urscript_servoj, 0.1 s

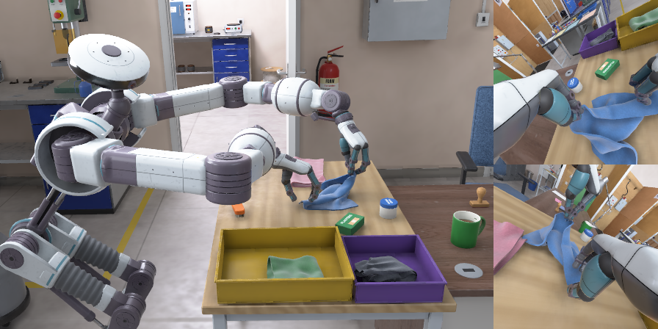R joints 128 27 -98 112 42 -93 102, 765 20 38, 17 -5 -98, 95 -25 18, 42, tips 21 27 153, 29 90 155, 6 89 155. L joints 130 32 -92 69 110 -54 -27, 947 78 106, 3 -5 -100, -53 85 -5, 0, tips 21 -49 153, 33 -56 153, 6 -66 154. Torso joints 278. Base. Camera 621 -1490 757, -3 93 -37, 100 2 -3
servoj([2.2261, 0.4685, -1.7032, 1.9628, 0.7325, -1.6198, 1.7815]) # right
rq_move(164) # right
set_thumb([0.021, 0.027, 0.153]) # right
set_index([0.029, 0.090, 0.155]) # right
set_middle([0.006, 0.089, 0.155]) # right
servoj([2.2706, 0.5580, -1.6093, 1.2049, 1.9155, -0.9428, -0.4626]) # left
rq_move(255) # left
set_thumb([0.021, -0.049, 0.153]) # left
set_index([0.033, -0.056, 0.153]) # left
set_middle([0.006, -0.066, 0.154]) # left
set_torso([0.278])
set_base([0.000, 0.000, 0.0000])

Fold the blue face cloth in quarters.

servoj([2.2256, 0.4737, -1.7101, 1.9676, 0.7246, -1.5968, 1.7677]) # right
set_middle([0.006, 0.089, 0.154]) # right
servoj([2.2717, 0.5585, -1.6088, 1.2052, 1.9158, -0.9439, -0.4626]) # left
set_thumb([0.025, -0.079, 0.141]) # left
set_index([0.028, -0.044, 0.147]) # left
set_middle([0.007, -0.058, 0.150]) # left
set_base([0.000, 0.000, 0.0001])
